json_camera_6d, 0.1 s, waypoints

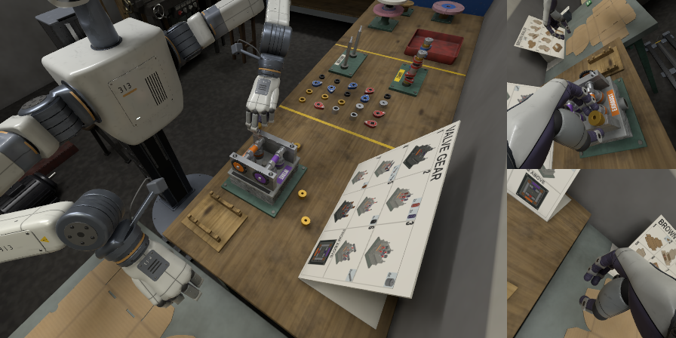R -138 225 492, 6 59 80, 83 42 -37, 24, tips 15 27 124, 23 66 126, 7 67 125, -9 40 66, -21 39 59. L 14 -131 709, 6 59 80, 37 -76 53, 29, tips 14 -25 124, 24 -69 126, 6 -68 126, -10 -40 66, -21 -39 59. Camera 657, -6 -59 -80
{"right": {"position": [-0.138, 0.225, 0.492], "rotation": [0.562, -0.684, 0.466, 0.825, 0.425, -0.372], "gripper": 0.024, "thumb": [0.015, 0.027, 0.124], "index": [0.023, 0.066, 0.126], "middle": [0.007, 0.067, 0.125], "ring": [-0.009, 0.040, 0.066], "little": [-0.021, 0.039, 0.059]}, "left": {"position": [0.014, -0.131, 0.709], "rotation": [-0.928, -0.264, 0.264, 0.368, -0.763, 0.532], "gripper": 0.029, "thumb": [0.014, -0.025, 0.124], "index": [0.024, -0.069, 0.126], "middle": [0.006, -0.068, 0.126], "ring": [-0.010, -0.040, 0.066], "little": [-0.021, -0.039, 0.059]}}

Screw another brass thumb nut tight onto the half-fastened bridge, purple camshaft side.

{"right": {"position": [-0.138, 0.225, 0.493], "rotation": [0.562, -0.682, 0.468, 0.825, 0.424, -0.374], "gripper": 0.024, "thumb": [0.015, 0.028, 0.124], "index": [0.023, 0.066, 0.126], "middle": [0.007, 0.067, 0.125], "ring": [-0.009, 0.040, 0.066], "little": [-0.021, 0.039, 0.059]}, "left": {"position": [0.013, -0.131, 0.708], "rotation": [-0.989, 0.144, -0.034, -0.136, -0.794, 0.593], "gripper": 0.029, "thumb": [0.015, -0.025, 0.124], "index": [0.024, -0.069, 0.126], "middle": [0.006, -0.068, 0.126], "ring": [-0.010, -0.040, 0.065], "little": [-0.021, -0.039, 0.059]}}
